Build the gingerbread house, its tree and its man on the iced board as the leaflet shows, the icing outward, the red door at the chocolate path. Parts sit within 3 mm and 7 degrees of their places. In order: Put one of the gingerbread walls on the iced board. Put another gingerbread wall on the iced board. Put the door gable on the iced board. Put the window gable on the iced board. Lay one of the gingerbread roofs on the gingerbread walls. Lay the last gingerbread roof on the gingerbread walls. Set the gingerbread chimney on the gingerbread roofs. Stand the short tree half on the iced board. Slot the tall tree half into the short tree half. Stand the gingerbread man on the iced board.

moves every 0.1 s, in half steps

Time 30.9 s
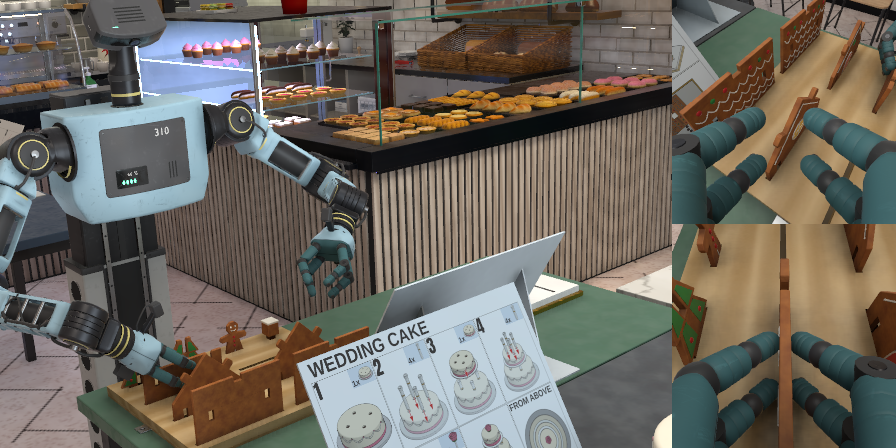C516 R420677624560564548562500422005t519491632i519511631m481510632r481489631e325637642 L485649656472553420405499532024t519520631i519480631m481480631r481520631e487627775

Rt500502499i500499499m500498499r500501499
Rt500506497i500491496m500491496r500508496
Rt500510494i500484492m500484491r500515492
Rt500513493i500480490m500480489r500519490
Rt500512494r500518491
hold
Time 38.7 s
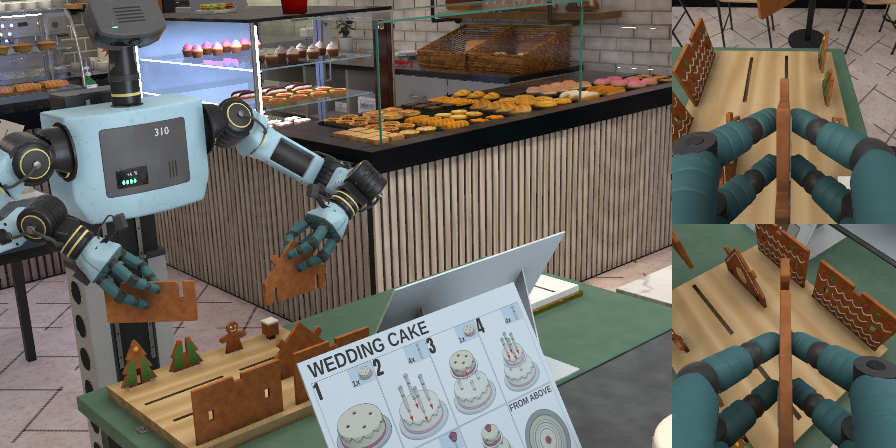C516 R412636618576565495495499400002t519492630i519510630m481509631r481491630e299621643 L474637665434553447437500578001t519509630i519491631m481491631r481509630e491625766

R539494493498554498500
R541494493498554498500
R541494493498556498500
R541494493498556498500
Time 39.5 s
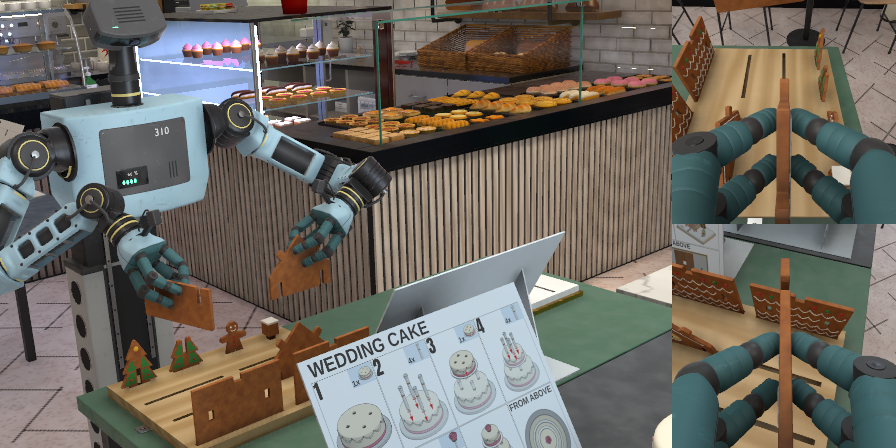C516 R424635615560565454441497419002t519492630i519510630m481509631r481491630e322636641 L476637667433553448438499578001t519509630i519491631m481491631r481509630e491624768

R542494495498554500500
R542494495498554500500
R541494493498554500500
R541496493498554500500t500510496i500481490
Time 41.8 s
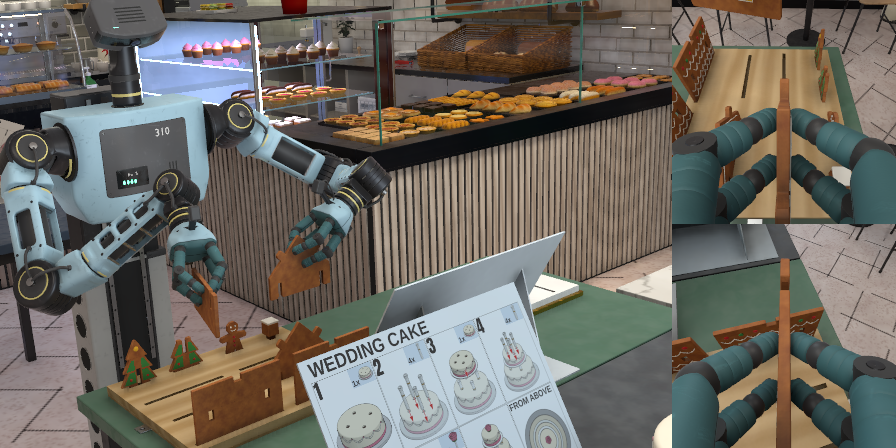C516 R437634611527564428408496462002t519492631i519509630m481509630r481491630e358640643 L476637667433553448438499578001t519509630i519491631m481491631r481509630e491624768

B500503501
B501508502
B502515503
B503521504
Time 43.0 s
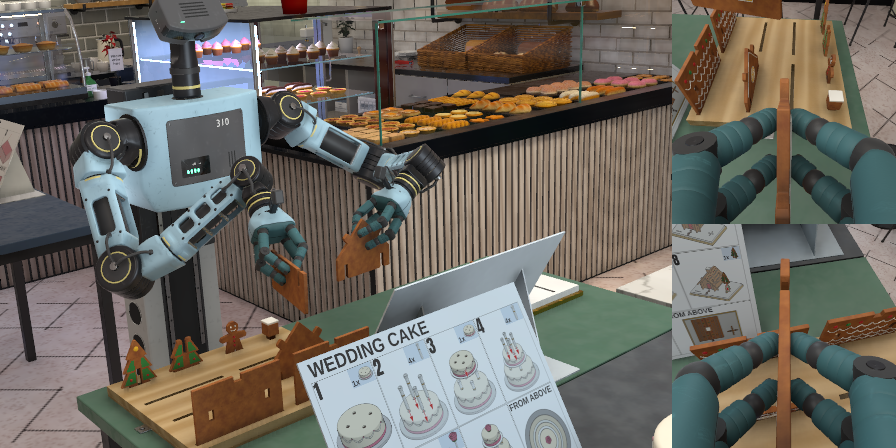C516 R475634635531565430410496456002t519492631i519509630m481509630r481491630e394640662 L510637693436553444433499575001t519509630i519491631m481491631r481509630e520624794

B507563514
L498498502 B508566515
B508568516
B508569516
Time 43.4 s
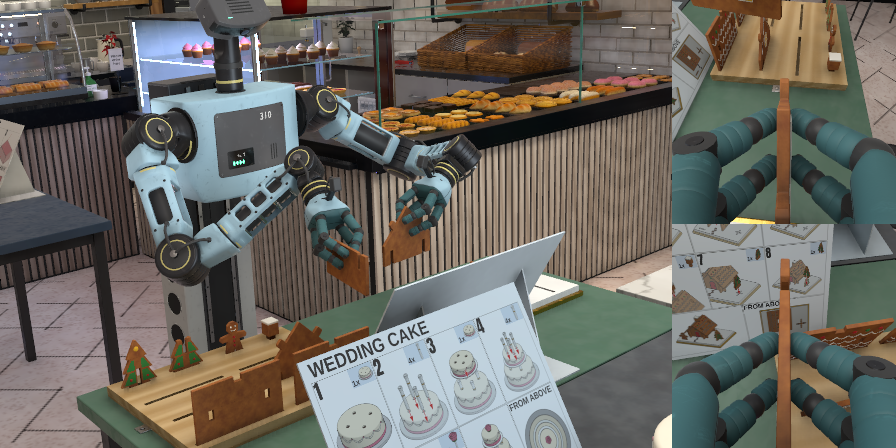C516 R501634653534564432412496453002t519492631i519509630m481509630r481491630e420640677 L535637713439553441430499572001t519509630i519491631m481491631r481509630e540624815

B508571516
B509571516
B509571516
B508571517
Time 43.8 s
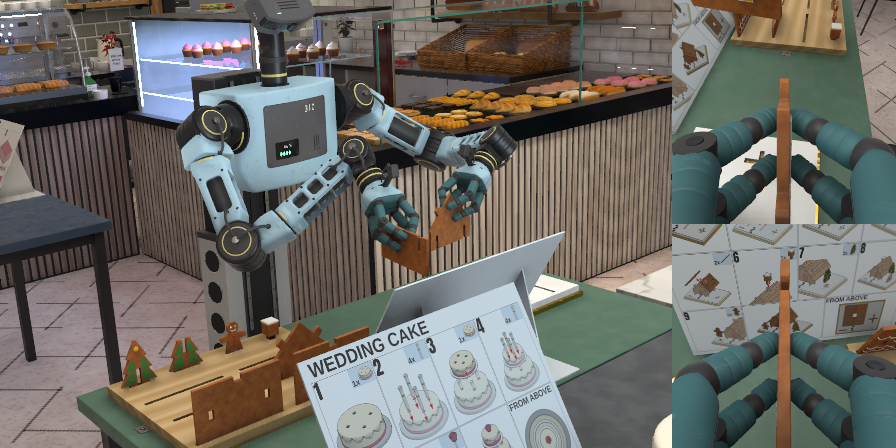C516 R530634675537564433414496449002t519492631i519509630m481509630r481491630e447640695 L560637736442553438427499568001t519509630i519491631m481491631r481509630e561624838

B508570516
B508568516
B508566515
B508564515
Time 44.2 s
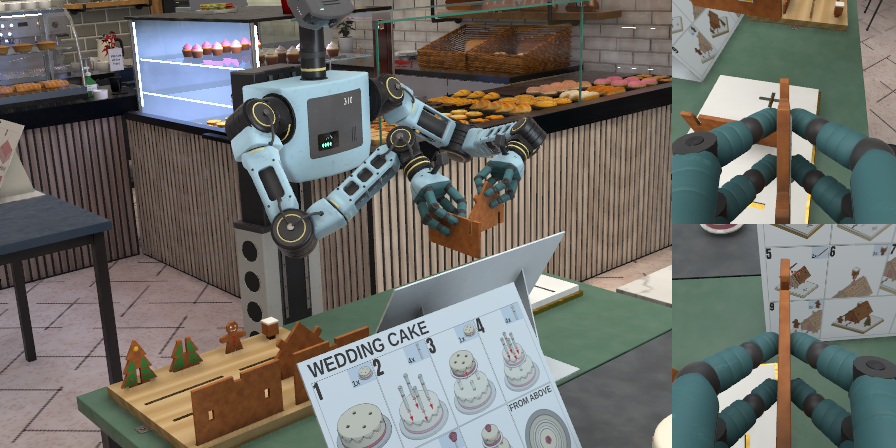C516 R557634697540564435417496445002t519492631i519509630m481509630r481491630e473640713 L584637759445553436424499565001t519509630i519491631m481491631r481509630e580624861

B508561514
B507557513
B506553512
B506549511
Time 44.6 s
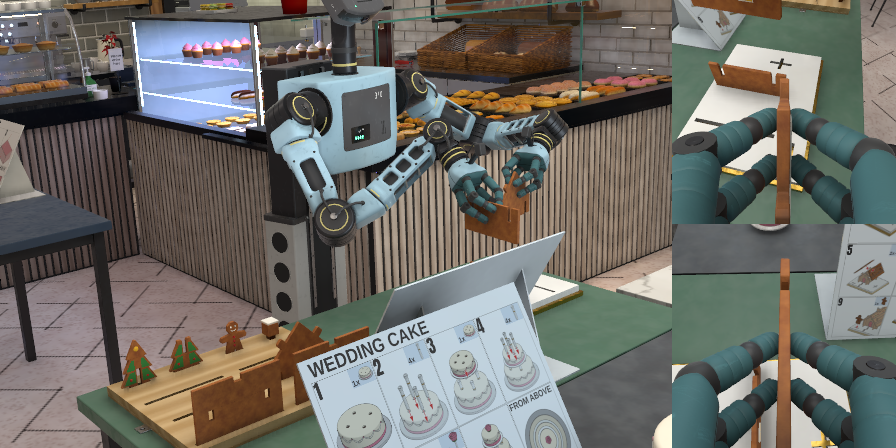C516 R579634717542565436419496442002t519492631i519509630m481509630r481491630e494640729 L604637780447553434422499562001t519509630i519491631m481491631r481509630e596624881

B505544510
B505539509
B504533508
B504527506
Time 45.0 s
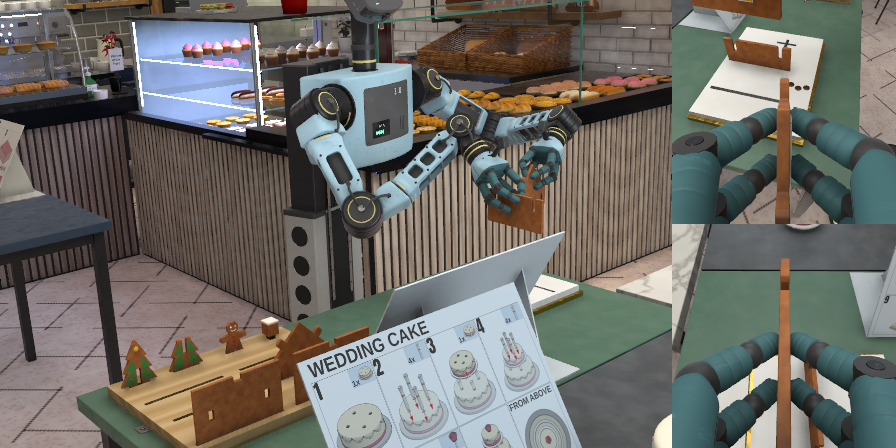C516 R593634731544564438420496440002t519492631i519509630m481509630r481491630e508640741 L617637795449553432420499560001t519509630i519491631m481491631r481509630e606624896

B503522505
B502516504
B501510502
hold
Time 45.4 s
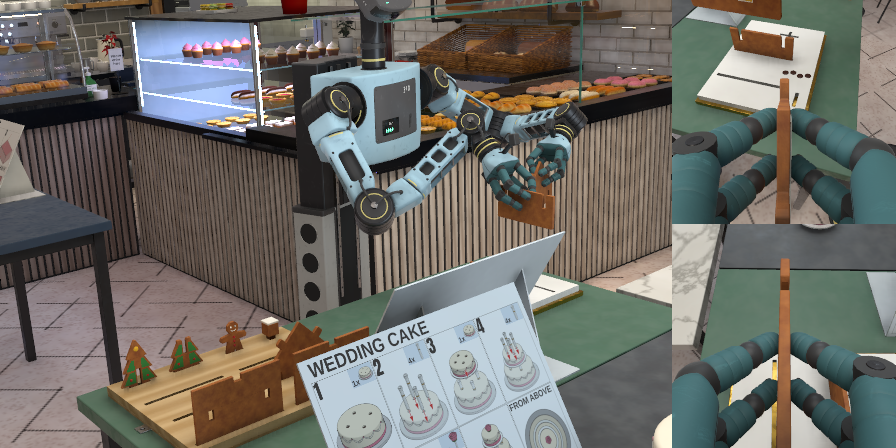C516 R599634737545564438421496439002t519492631i519509630m481509630r481491630e514640746 L622637801449553432419499559001t519509630i519491631m481491631r481509630e610624902

hold
hold
hold
hold
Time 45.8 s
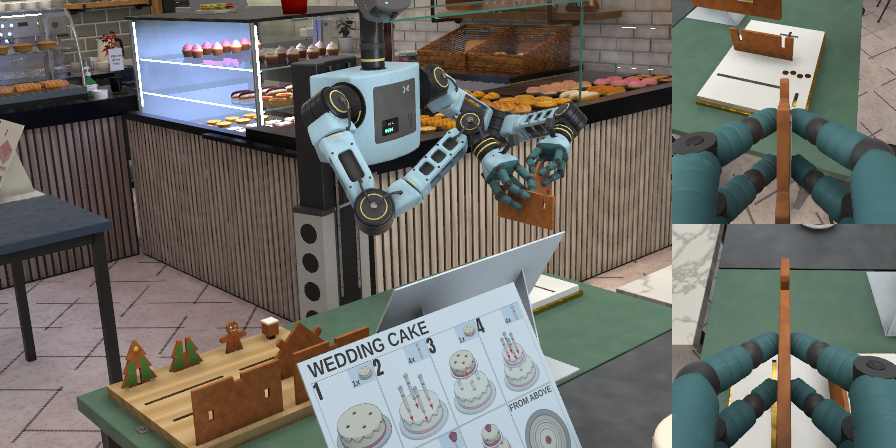C516 R599634737545565438421496439002t519492631i519509630m481509630r481491630e514640746 L622637801450553432419499559001t519509630i519491631m481491631r481509630e610624902

hold
hold
hold
R496502501
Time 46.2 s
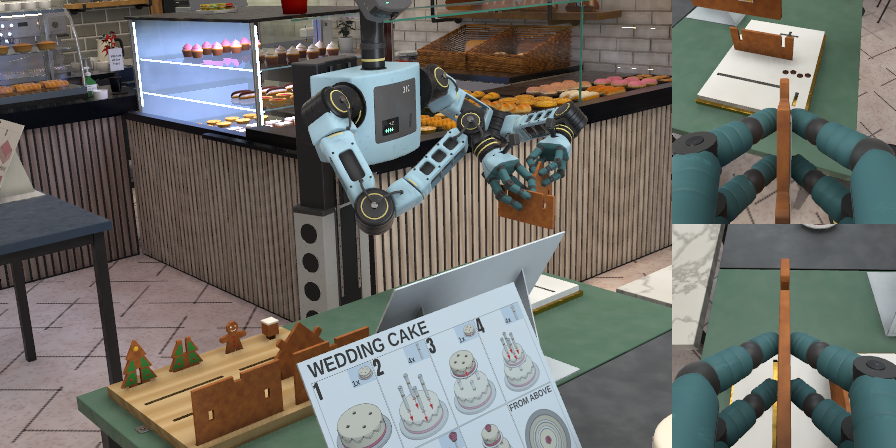C516 R599634737545564438421496439002t519492631i519509630m481509630r481491630e515640747 L622637801450553432419499559001t519509630i519491631m481491631r481509630e610624902

R498524502
R499550504500498498500
R499578504
R499596506502498498500e453522510
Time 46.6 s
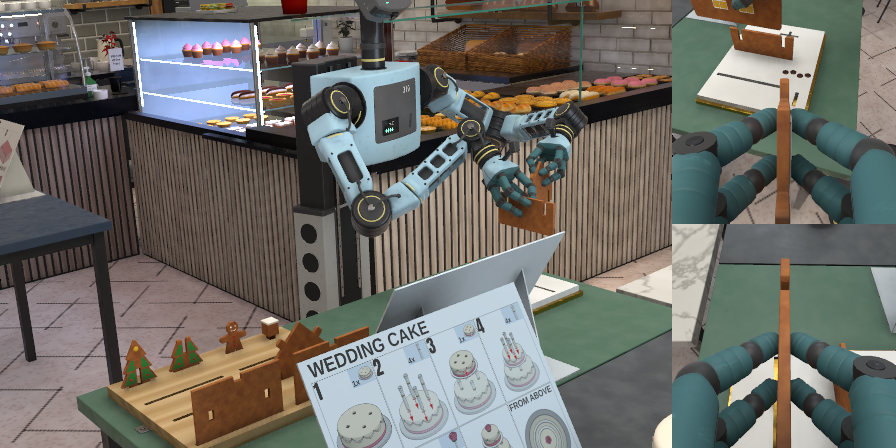C516 R599640737545564438421496438002t519492631i519509630m481508630r481491630e512641747 L622637801450553432419499559001t519509630i519491631m481491631r481509630e610624902

R499608508502498498500e453522510
R499612508502496498500e455520510
R499610508502496498500e459518511
R499600506e466516512
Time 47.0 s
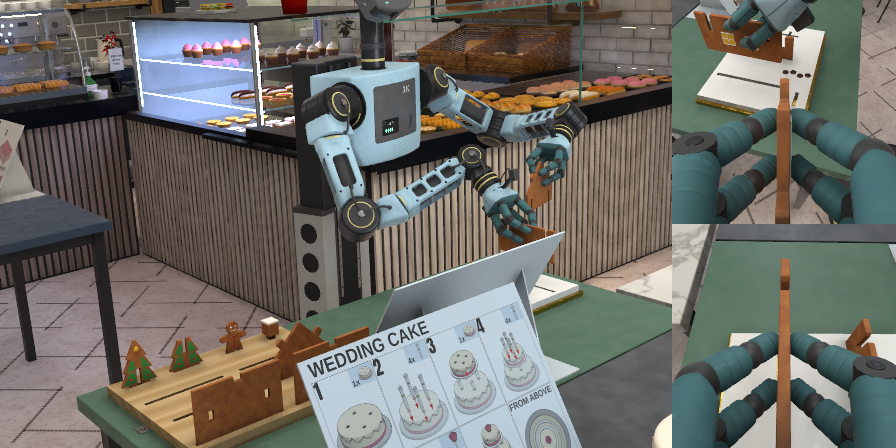C516 R600657738547564439422497437002t519492631i519509630m481508630r481491630e505645749 L622637801450553432419499559001t519509630i519491631m481491631r481509630e610624902

R499586504502498498500
R496568503
R496546503t500511495m500482491r500518491e487512517
hold
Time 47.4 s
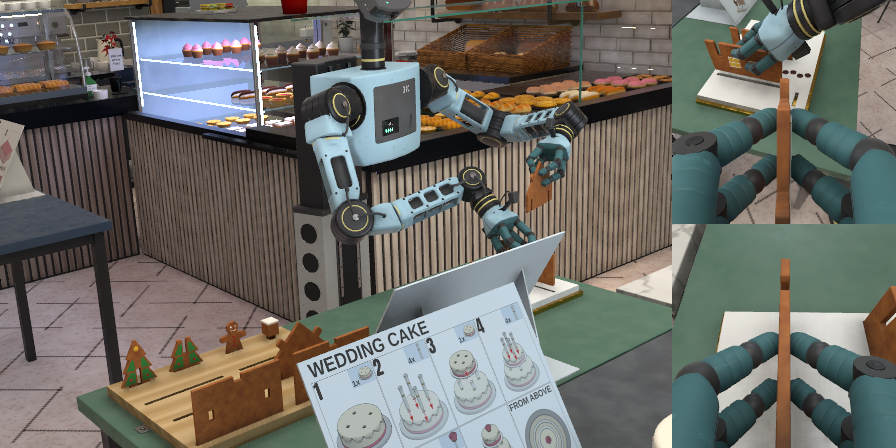C516 R600669739548564440423498437002t519492631i519509630m481509630r481491630e501647751 L622637801450553432419499559001t519509630i519491631m481491631r481509630e610624902

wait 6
R498498498
hold
hold
R498500498
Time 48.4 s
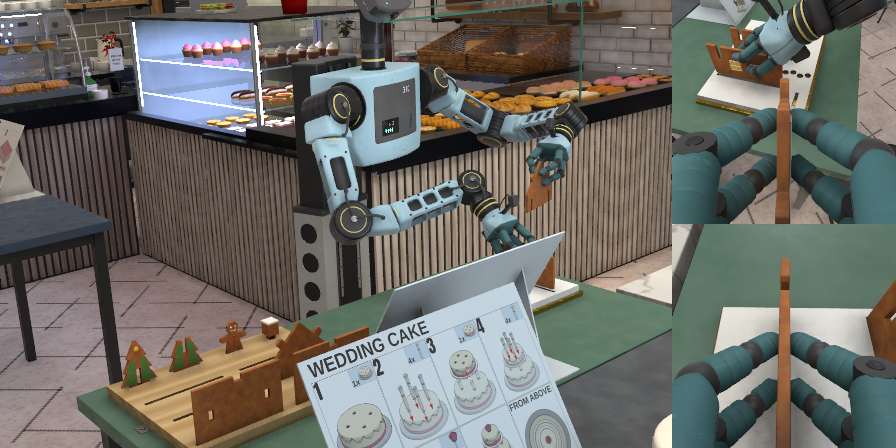C516 R600670739548564440423499437002t519492631i519509630m481509630r481491630e501647752 L622637801450553432419499559001t519509630i519491631m481491631r481509630e610624902

R498504498
R498510500
R498514500
R498514500
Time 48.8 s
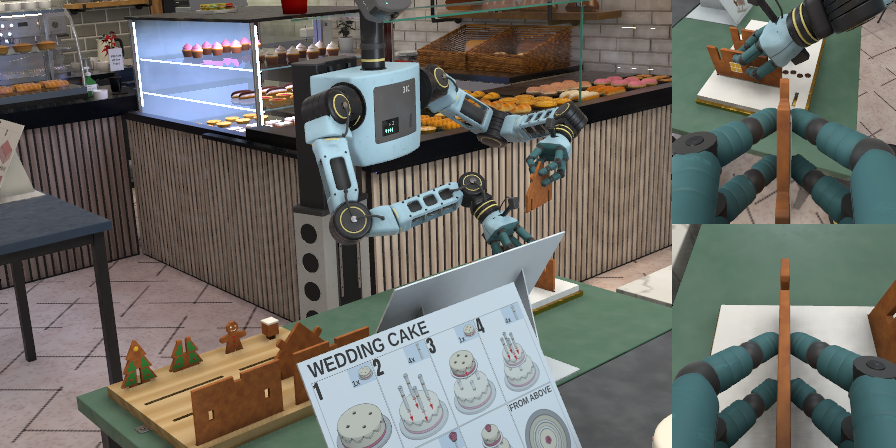C516 R600672739548564440423498437002t519492631i519509630m481509630r481491630e500647752 L622637801450553432419499559001t519509630i519491631m481491631r481509630e610624902

R498514500
R498516500e494506513
R498498498500500500500e502500500
R498498498
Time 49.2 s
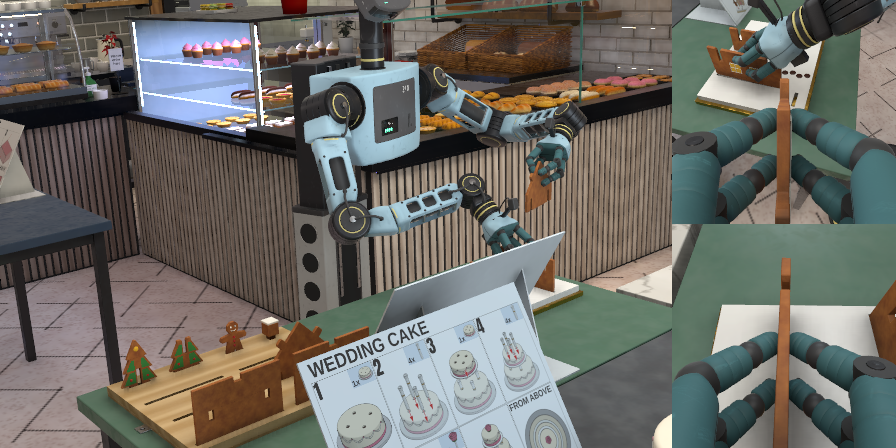C516 R600672739548563440423499437001t519492631i519509630m481509630r481491630e500648753 L622637801450553432419499559001t519509630i519491631m481491631r481509630e610624902

hold
hold
hold
hold
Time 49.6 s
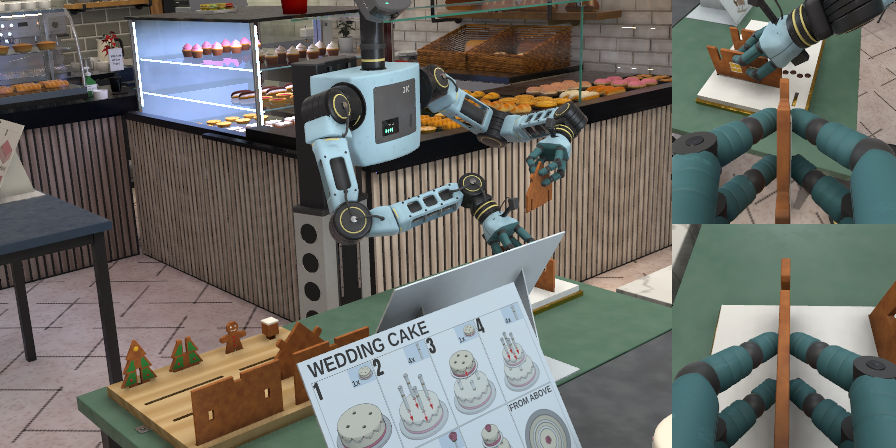C516 R600672739548564440423499437001t519492631i519509630m481509630r481491630e500648753 L622637801450553432419499559001t519509630i519491631m481491631r481509630e610624902

Lt500490496
R498498500502498498500
R496496503
R496498503503496495500
R496502501502498498500
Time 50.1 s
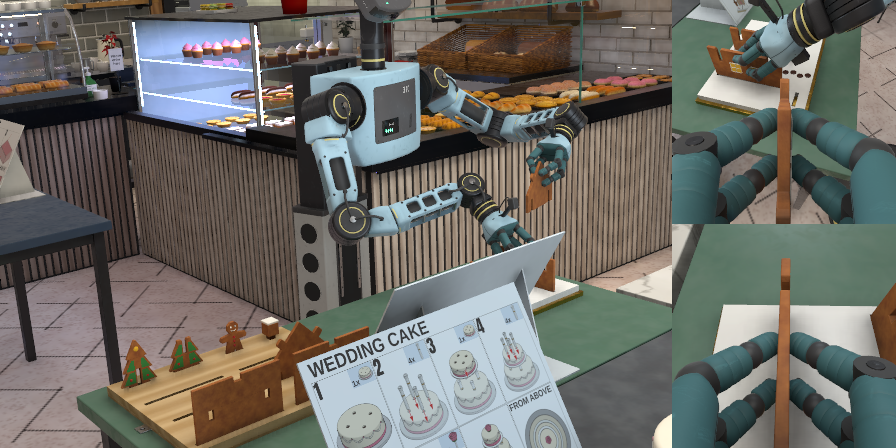C516 R600672739549564441423500436001t519492631i519509630m481509630r481491630e500648752 L622637801450553432419499559001t519509631i519491631m481491631r481509630e610624902

R498508500
R498512500e496506513
R498514500e495508519
R498512500e494510523
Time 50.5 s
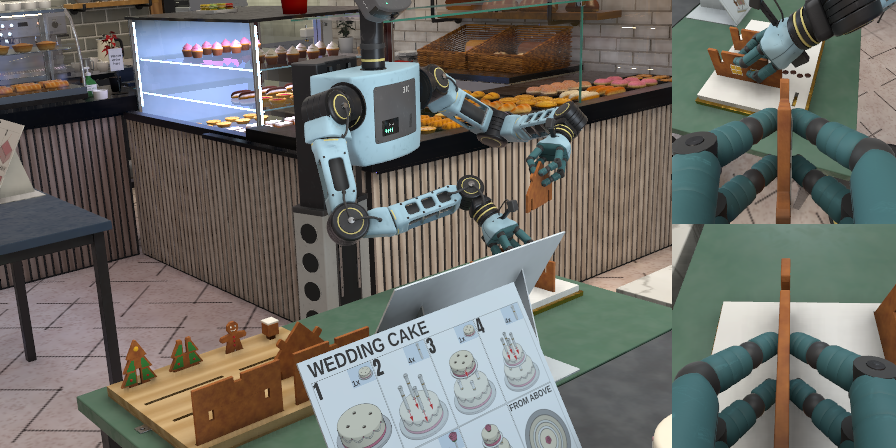C516 R600673739550564441424500435001t519492631i519509630m481509630r481491630e499648754 L622637801450553432419499559001t519509631i519491631m481491631r481509630e610624902

R498512500
R498512500
R498510500
hold
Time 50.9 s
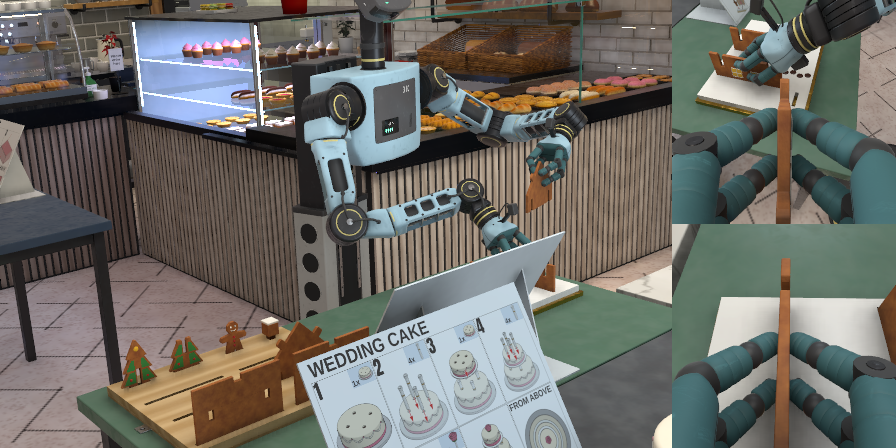C516 R600675739550564441424500435001t519492631i519509630m481508630r481491630e498649756 L622637801450553432419499559001t519509631i519491631m481491631r481509630e610624902

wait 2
R498498500
hold
Ri500483491
hold
Rt500508497i500487494m500487494r500513494
Rt500502499i500496498m500496498r500504498
Rt500499500i500501500m500501500r500499500
R498500498t500497500i500503500m500503500r500497500
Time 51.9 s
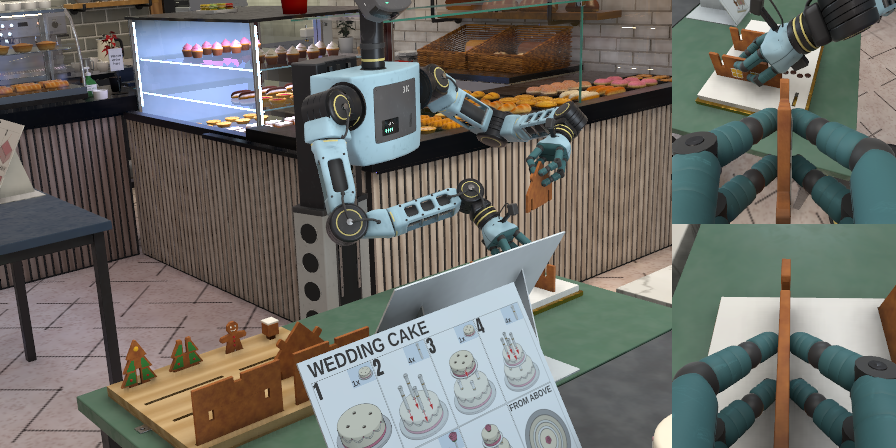C516 R600675739550564441424500435005t519490631i519511630m481510631r481489631e498649756 L622637801450553432419499559001t519509631i519491631m481491631r481509630e610624902

Rt500494500i500505500m500505500r500495500
Rt500492500i500508500m500508500r500492500
Rt500494500i500505500m500506500r500494500
Ri500503501r500497500
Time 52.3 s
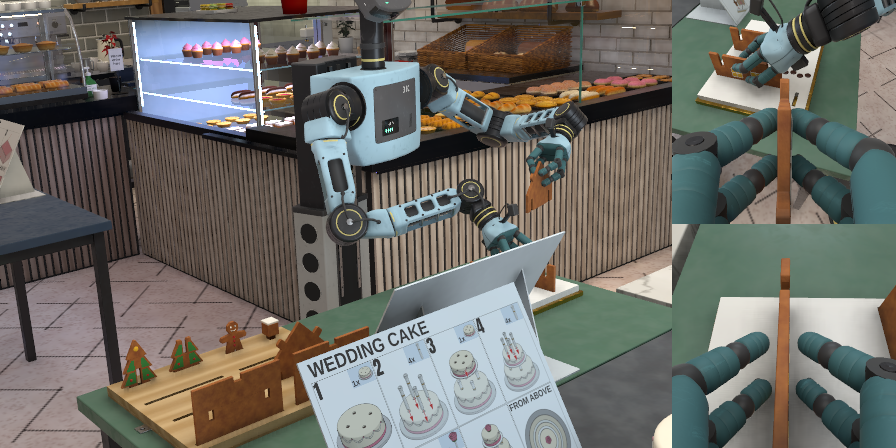C516 R600675739550564441424500435018t519483631i519517630m481517631r481483631e498649756 L622637801450553432419499559001t519509631i519491631m481491631r481509630e610624902

hold
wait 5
R496494503t500498500i500503500m500503500r500497500
R490474510
R481452520i500502500r500498500
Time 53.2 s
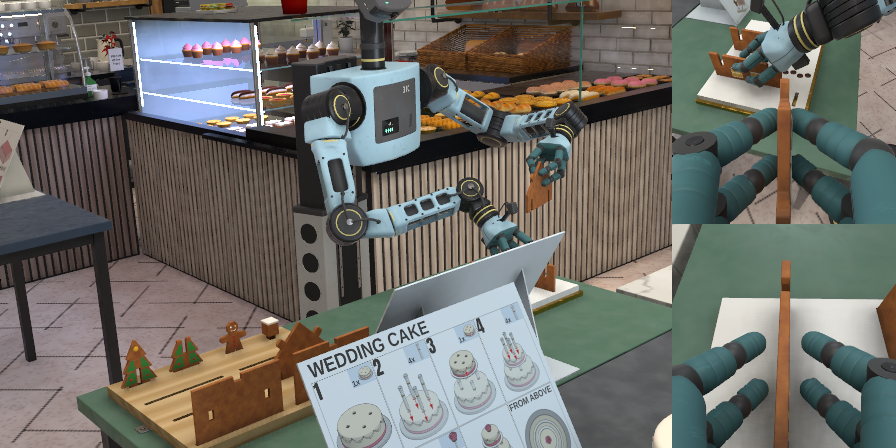C516 R600674740550564441424500435023t519481631i519520631m481520631r481480631e498649756 L622637801450553432419499559001t519509631i519491631m481491631r481509630e610624902

R476428526
R472412527e506498497 L493498495
R472394517500502500500e517494493 L479500475500504500500
R469390497502508500500e522492488 L463504448500506500500
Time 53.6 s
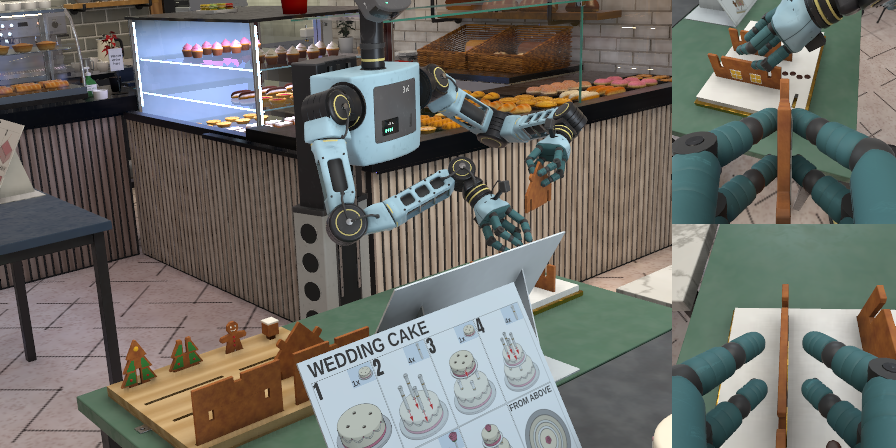C516 R596660743550564441424501435024t519480631i519520631m481520631r481480631e498649756 L621637799449553432420499560001t519509631i519491631m481491631r481509630e610624902

R454408459502518502500e513490482 L443508417500510498500
R438434421505526503500e496490476 L429510393500512498500
R425462393505534505500e479490471 L418510378498514498500
R416480381507538505500e469490473 L413510373498516498500
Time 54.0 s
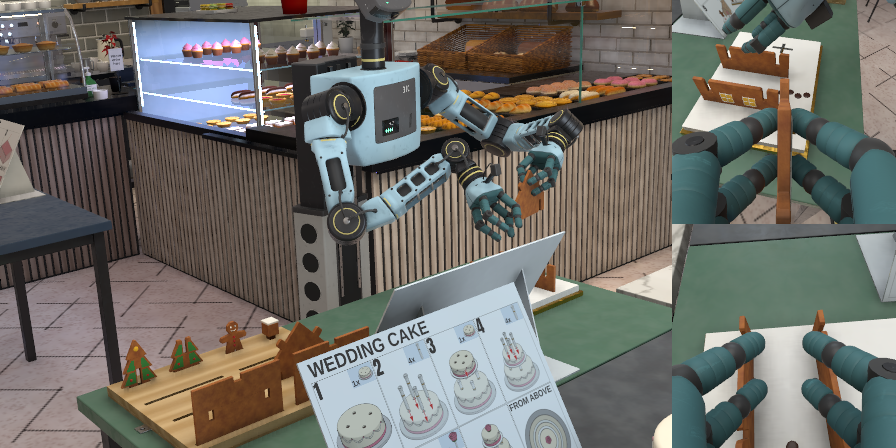C516 R587650732541566437416501446024t519480631i519520631m481520631r481480631e498648753 L611639783445553436424499565001t519509631i519491631m481491631r481509630e612628889

R414490377507540505500e465490474 L411510371498516498500
R412496377507542505500e465490474 L411510371498516498500
R414496377507542505500e467488473 L411510371498516498500
R413498375507542503500e471486475 L411512371498516498500
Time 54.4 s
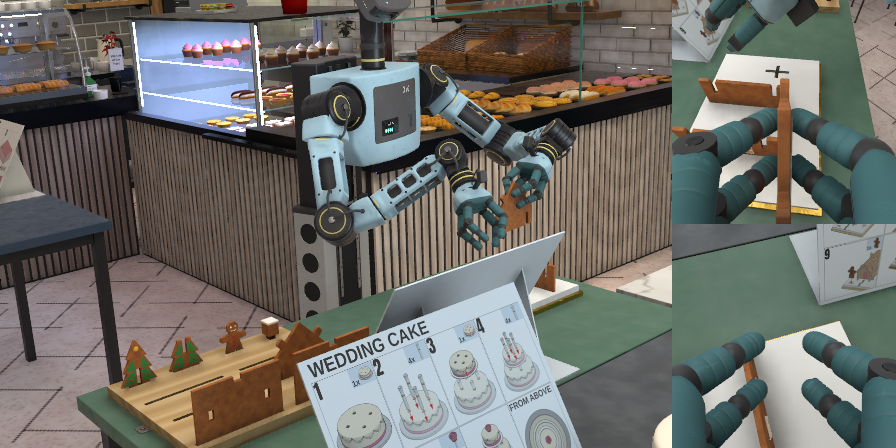C516 R574649713526570433406501465024t519480631i519520631m481520631r481480631e493646749 L598641764439552441430500572001t519509631i519491631m481491631r481509630e611630870

R413498375509540503500e474486476 L413514373498514498500
R411498375509540503500e477486475 L418518380498514498500
R412498377509540503500e483484474 L432528402
R414498377507540503500e489482471 L449536428500508498500
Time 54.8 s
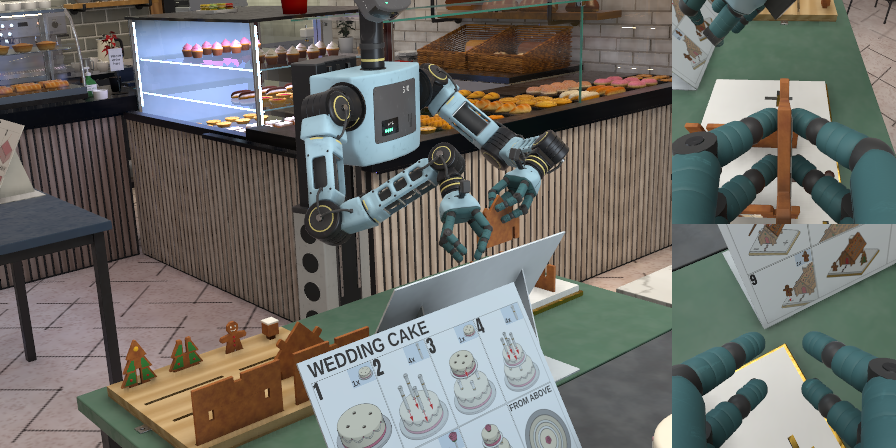C516 R561650693511574433401501485024t519480631i519520631m481520631r481480631e488644745 L586644746435552445436501577001t519509631i519491631m481491631r481509630e607629852

R416496381506540501500e493480471 L468530459
R419496386506538501500e497480470
R430496400506534499500e501480473
R444496422504526499500 L498502502498500500500
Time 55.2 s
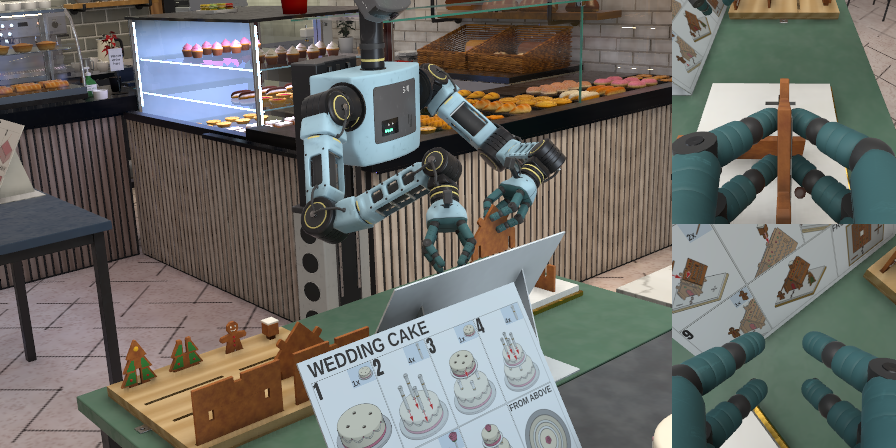C516 R549650676498576435400501504024t519480631i519520631m481520631r481480631e487641741 L583647742434553446437501578001t519509631i519491631m481491631r481509630e604628846

R463496452502518500500
hold
hold
hold
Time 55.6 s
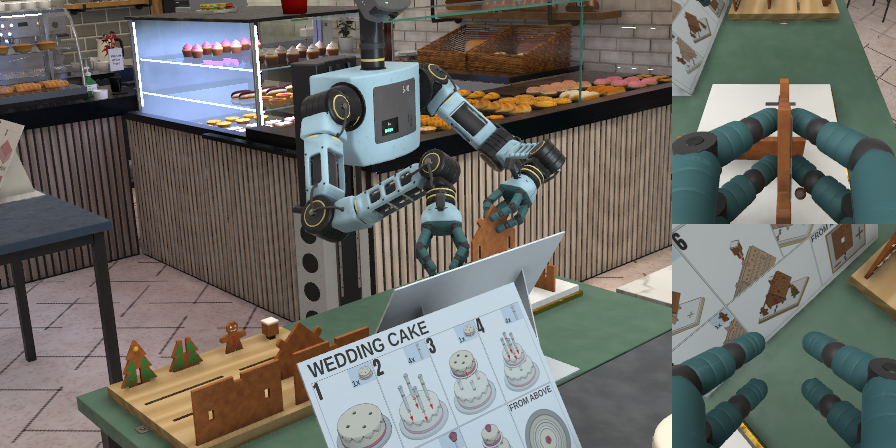C516 R545649671494577436401501510024t519480631i519520631m481520631r481480631e488640739 L583647742434552446437501578001t519509631i519491631m481491631r481509630e604628846

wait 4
R501498504 L501498504
hold
R503498504
R501498504
hold
hold
L499510504502500500500
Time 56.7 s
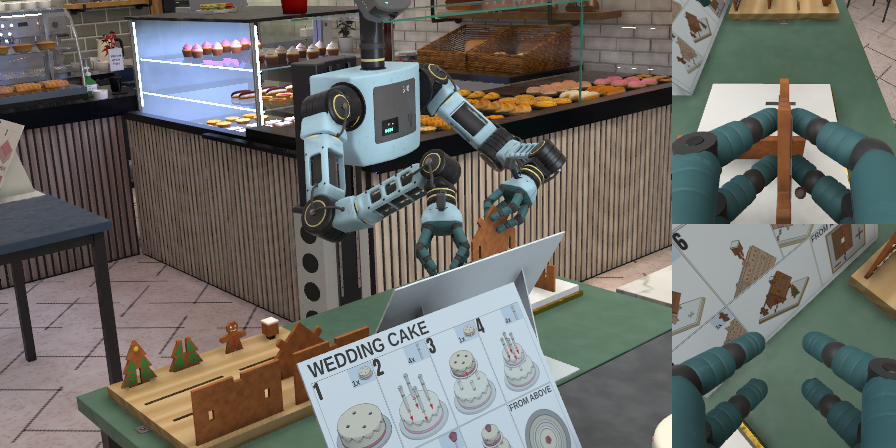C516 R546649671494577436401500510024t519480631i519520631m481520631r481480631e488640739 L583647742434552446437501578001t519509631i519491631m481491631r481509630e604628846

L499524504504500501500
L499536504
L499542504
L501544504
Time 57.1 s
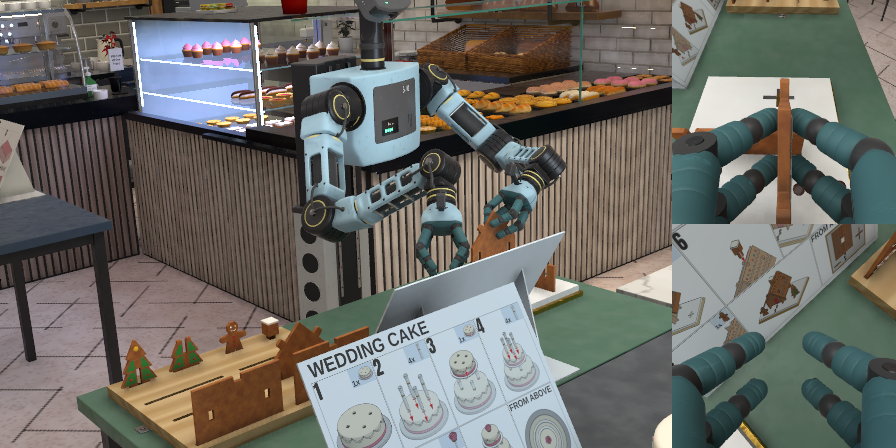C516 R546649671494577436401500510024t519480631i519520631m481520631r481480631e488640739 L583652742434553447437499578001t519509631i519491631m481491631r481509630e603629846

L499544504
L501546504
L499544504
L501542504
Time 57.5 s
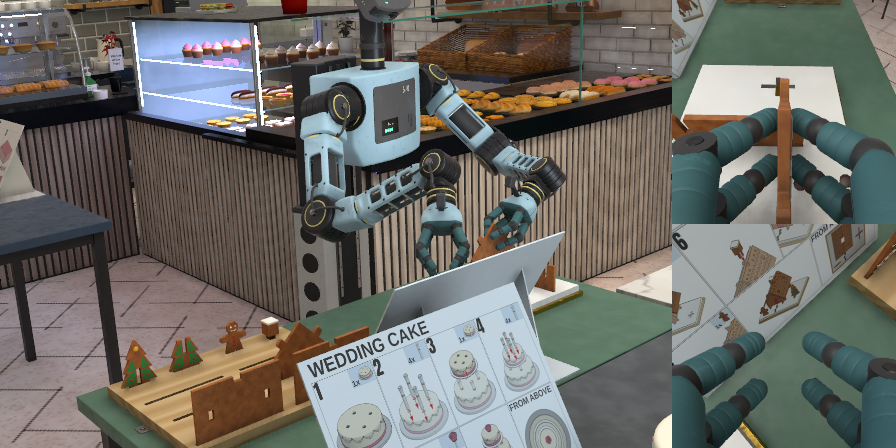C516 R546649671494577436401500510024t519480631i519520631m481520631r481480631e488640739 L583659742434553447437499578001t519509631i519491631m481491631r481509630e601631846

L499538504
L498530502
L498524502
hold
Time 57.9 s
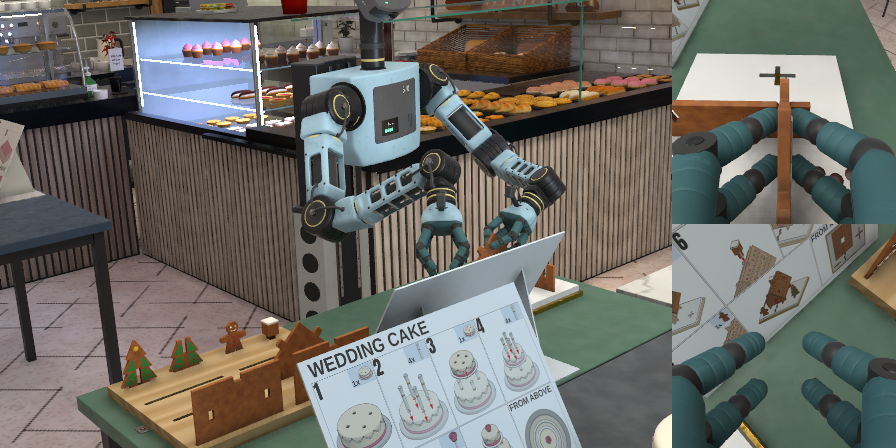C516 R546649671494577436401500510024t519480631i519520631m481520631r481480631e488640739 L583665742434553447437499578001t519509631i519491631m481491631r481509630e599632846

hold
hold
hold
hold
R479500494500508500500 Lt500494498i500510496m500509496r500492497
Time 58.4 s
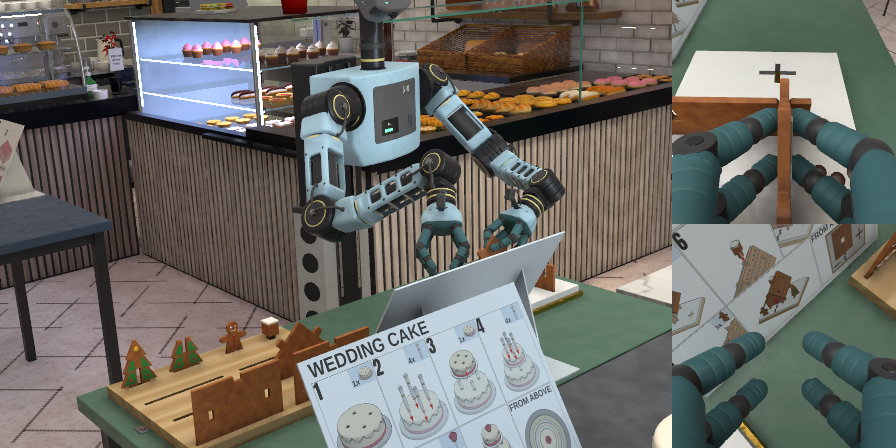C516 R546649671494577436401500510024t519480631i519520631m481520631r481480631e488640739 L583665742434553447437499578001t519509631i519491631m481491631r481509630e599632845

R455502484500516500500 Lt499500500i500499500m500501500r500501500
R424506469500526500500 Lt500502500i500498500m500498500r500502500
R399506459500534500500 Lt500504500i500496500m500496500r500504500
R384508451500540500500e465492496 Lt500507500i500493500m500493500r500507500
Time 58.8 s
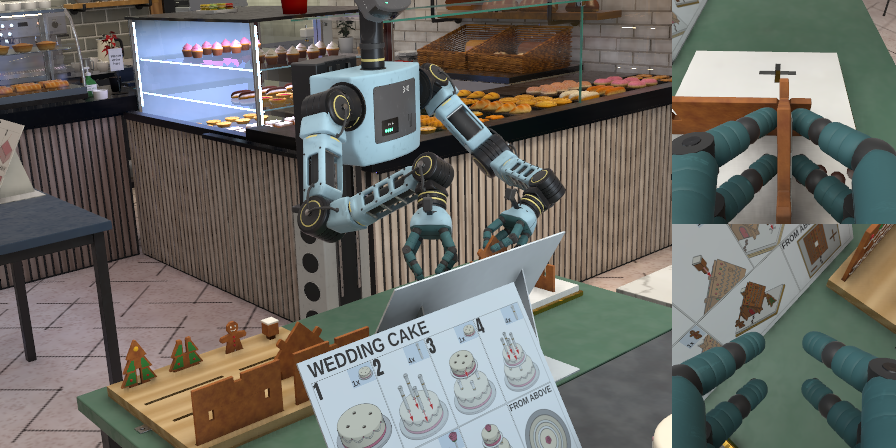C516 R536650667487577437402501521024t519480631i519520631m481520631r481480631e485640739 L583665742434553447437499578006t518511631i519489631m481489631r481512631e599632845

R378508450500544502500e466490492 Lt500507500m500493500
R375508449498544502500e479496498 Lt500504500m500495500
R375508449498544502500e492500501 L503496504t500504500i500495500m500495500r500504500
R373508447498544500500 L510476510i500497500r500503500
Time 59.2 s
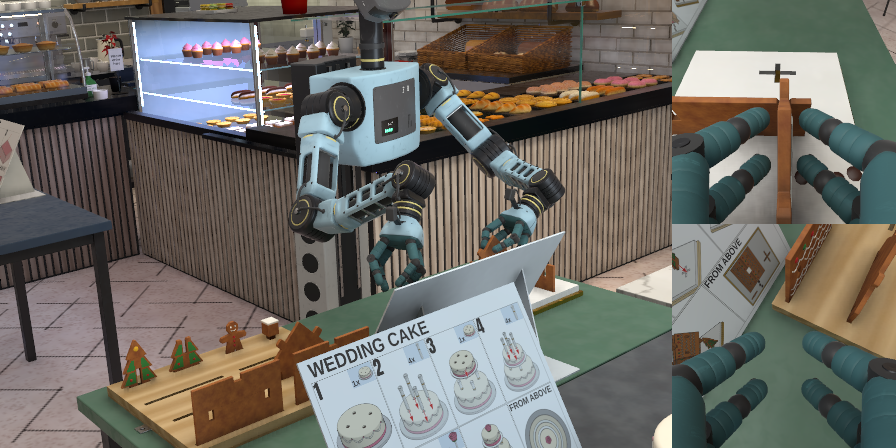C516 R517652659473577442409500542024t519480631i519520631m481520631r481480631e480639739 L583665742434553447437499578019t518518631i519482631m481482631r481518631e599632845

R373508447500546500500e512500498 L521452519
R371508447500546502500e512494490 L534430531498500502500
R373510449500544502500e509488482 L546418541497498505500
R377512448498542502500e500478476 L558414553492494510500
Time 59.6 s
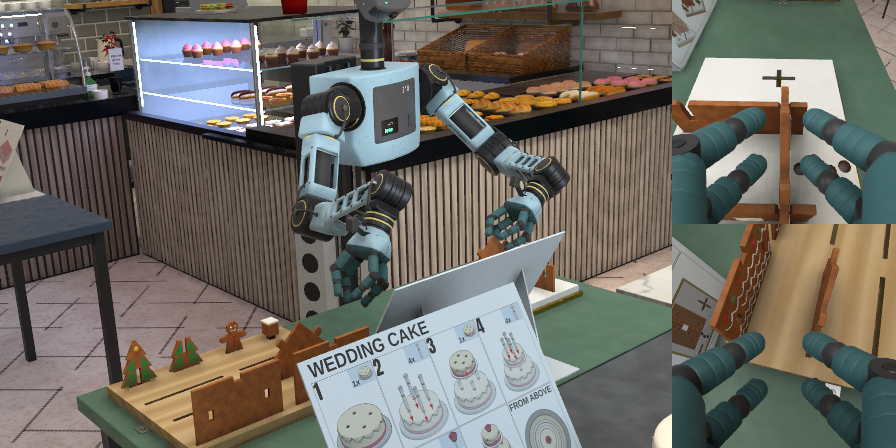C516 R498654650460577450422500563024t519480631i519520631m481520631r481480631e481639738 L587657745434552446436499577023t518520631i519480631m481480631r481520631e603631849

R382516451498540502500e495474470 L570416565488488514500
R401524458498534502500 L582418575483484519500
R424530469498524500500 L590420584480480524500
R454524482498514500500 L594420587476480526500
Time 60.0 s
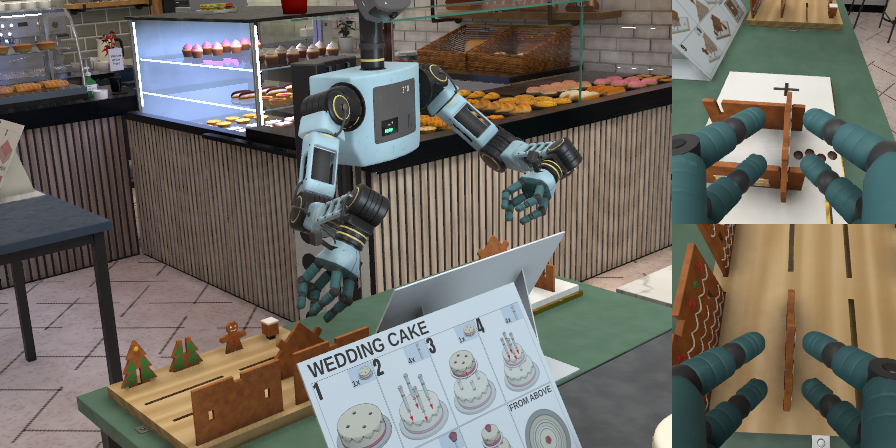C516 R481657643451577459435500576024t519480631i519520631m481520631r481480631e481635734 L599644755435543438431499572023t518520631i519480631m481480631r481520631e607632861

R476514492 L597420589474478525500
L597420589474480525500
L594424587474480523500e506502572
L582434575477482520500
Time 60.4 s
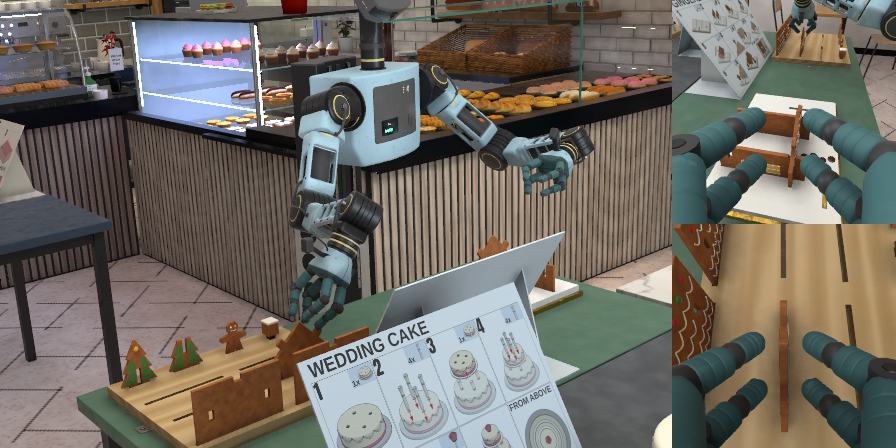C516 R478659642450577460438500578024t519480631i519520631m481520631r481480631e480635734 L614632768438525426423499564023t518520631i519480631m481480631r481520631e608634873

L565446562480484516500
L542464541
L522480523
L508492511496498503500
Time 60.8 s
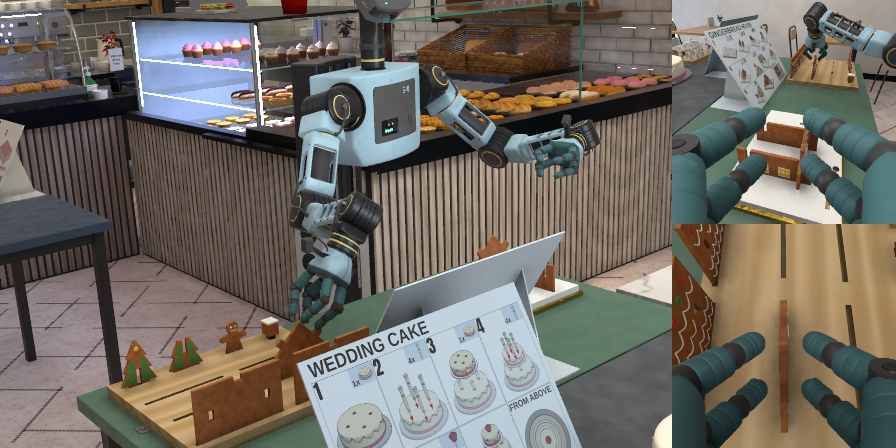C516 R478659642450576460438500578024t519480631i519520631m481520631r481480631e480635734 L622625776442515420419499559023t518520631i519480631m481480631r481520631e609634879

hold
hold
hold
R496514499
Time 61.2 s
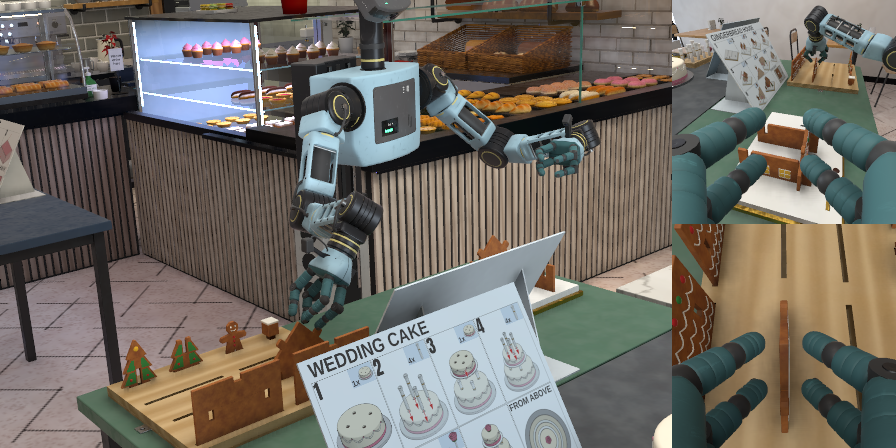C516 R478659642450576460438500578024t519480631i519520631m481520631r481480631e480635734 L622624776442514420419499558023t518520631i519480631m481480631r481520631e609634880

R491530495
R486544492
R484550491t500503500i500497500m500497500r500503500
R484548491t500504499i500494498m500495499r500505499
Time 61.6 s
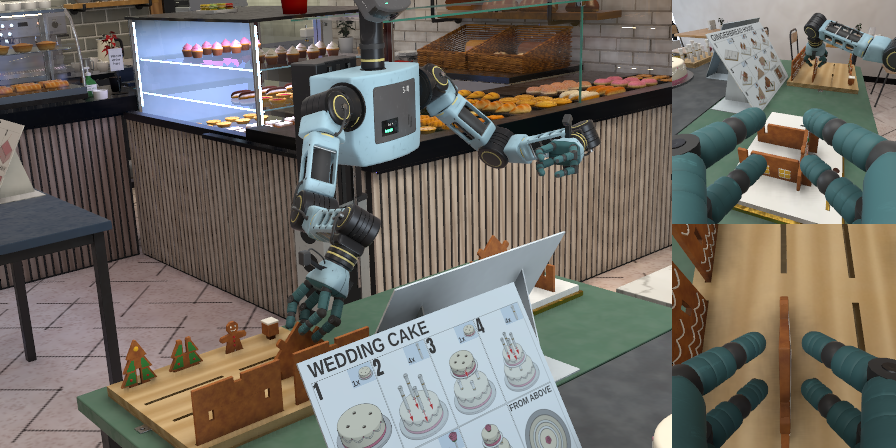C516 R476666640450577460438500578021t519482631i519519631m481519631r481481631e481635734 L622624776442514420419499558023t518520631i519480631m481480631r481520631e608634880

R486544492t500502500i500498500m500497500r500502500
R491530495t500504499i500493498m500495499r500505499
Rt500499500i500501500m500501500r500499500
Rm500501501r500499501
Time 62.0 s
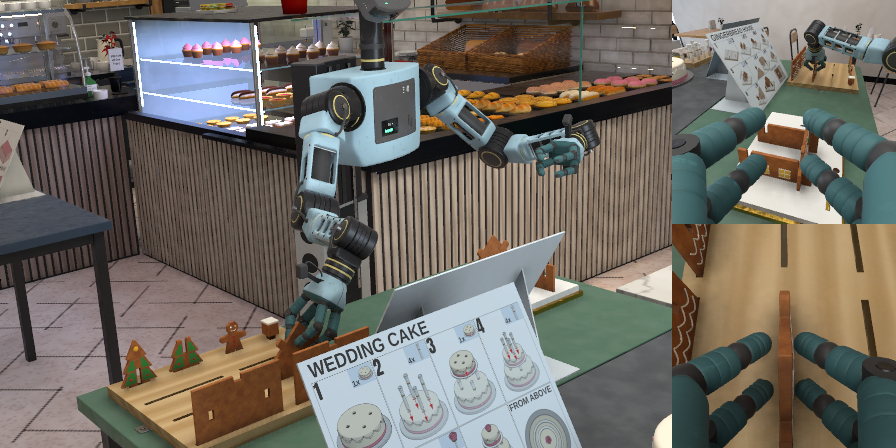C516 R475671639450577460438500578015t519484631i519515630m481516630r481484630e481635734 L622624776442514420419499558023t518520631i519480631m481480631r481520631e608634880

Rt500503501i500497501m500497501r500503501
Ri500497501
Rm500495500r500505500
Rt500506500i500495500m500495500r500505500
